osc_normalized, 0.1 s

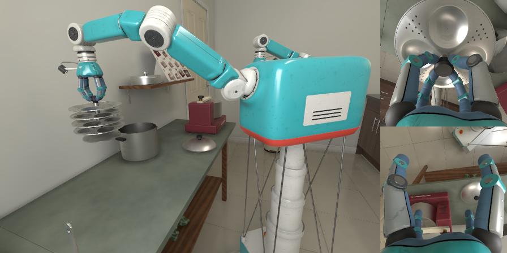R 408 -90 384, 0 0 -100, 0 100 0, 126, tips 0 -73 123, 72 0 123, 0 72 123, -72 0 123. L 163 779 382, 0 0 -100, 77 64 0, 24, tips 0 19 122, 19 0 122, 0 -18 122, -19 0 122. Base. Camera -617 618 467, 93 -24 -29, -27 -96 -5

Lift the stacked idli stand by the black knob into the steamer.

[0.000, 0.000, 0.000, 0.000, 0.000, 0.000, -1.00, 0.000, 0.000, 0.000, 0.000, 0.000, 0.000, 0.000, 0.000, 0.000, 0.000, 0.000, 0.000, 0.000, 0.000, 0.000, 0.000, 0.000, 0.000, 0.85, 0.000, 0.000, 0.000, 0.000, 0.000, 0.000, 0.000, 0.000, 0.006, 0.000, 0.000, 0.000, 0.005, 0.008, -0.065]
